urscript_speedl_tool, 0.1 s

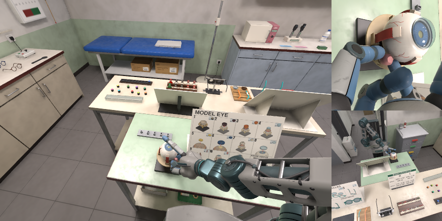R 51 623 313, -47 70 53, 72 -4 69, 15, tips 0 -18 158, 126 0 136, 0 16 159, 24 0 98. Base. Camera 733, 0 69 72, 100 0 0

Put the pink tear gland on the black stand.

speedl(in_tool([-0.010, -0.003, 0.008, 0.00, 0.00, 0.00]), a=5)
rq_move(254)
set_thumb([0.000, 0.016, -0.010])
set_index([0.000, 0.000, 0.000])
set_middle([0.000, -0.014, -0.010])
set_ring([0.000, 0.000, 0.000])
set_base([0.000, 0.000, 0.00])
